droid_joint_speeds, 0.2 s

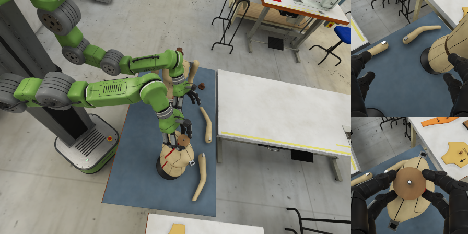R joints -33 61 34 17 9 -93 147, 749 146 428, 62 3 -79, 5 -100 0, 35, tips 19 -25 145, 18 26 145, -18 27 145, -18 -28 145. L joints 23 3 69 48 56 -103 99, 669 344 325, 64 -16 -76, -13 -99 10, 118, tips 18 67 147, 18 -67 147, -18 -67 146, -18 67 147. Torso joints 777. Base. Camera 789 -114 1049, -17 46 -87, 80 58 15

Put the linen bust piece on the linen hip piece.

[0.00, -0.03, 0.01, 0.01, 0.00, 0.01, 0.00, 0.84, 0.000, 0.000, 0.000, 0.000, 0.000, 0.000, 0.000, 0.000, 0.000, 0.000, 0.000, 0.000, 0.00, 0.00, 0.00, 0.00, 0.00, 0.00, 0.00, 0.06, 0.000, 0.000, 0.000, 0.000, 0.000, 0.000, 0.000, 0.000, 0.000, 0.000, 0.000, 0.000, 0.000, 0.000, 0.000, 0.00]
